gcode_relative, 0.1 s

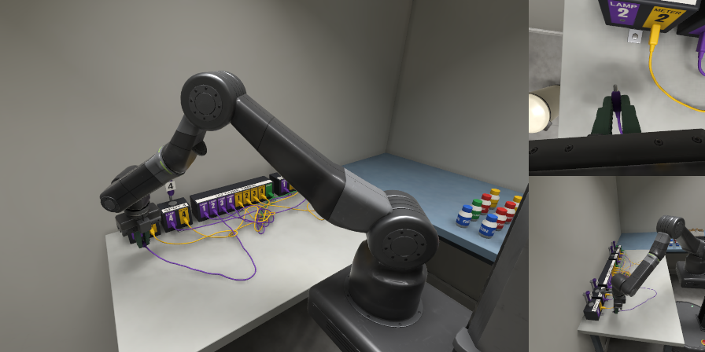R 595 427 72, 19 4 -98, 22 -98 0, 11. Base. Camera -173 452 585, 78 -48 -40, -53 -85 -2

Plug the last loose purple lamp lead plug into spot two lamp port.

G91 G1 X16.8 Y2.1 Z-6.4 A0.1 B-0.1 C-3.9 S0.0
